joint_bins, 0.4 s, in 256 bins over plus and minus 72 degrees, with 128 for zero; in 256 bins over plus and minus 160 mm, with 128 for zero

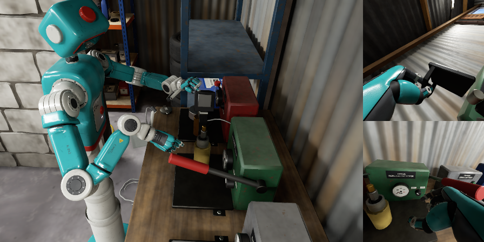R joints 21 40 -15 138 21 -84 91, 362 -140 205, 45 54 -71, 80 -59 6, 21, tips 10 10 82, 10 52 83, 4 28 49, -7 27 43, -14 26 39. L joints 44 46 -46 103 50 9 -3, 437 61 274, 78 -55 -29, -11 34 -93, 0, tips 10 -26 81, 12 -28 80, 4 -29 46, -6 -27 41, -14 -26 37. Torso joints 440. Camera 400 -758 720, -3 82 -57, 100 4 1

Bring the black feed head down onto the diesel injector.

128 128 128 128 128 128 128 82 128 128 128 128 128 128 128 128 128 128 128 128 128 128 128 128 129 128 128 128 129 128 0 128 128 129 128 128 128 128 128 126 128 128 126 128 128 126 128
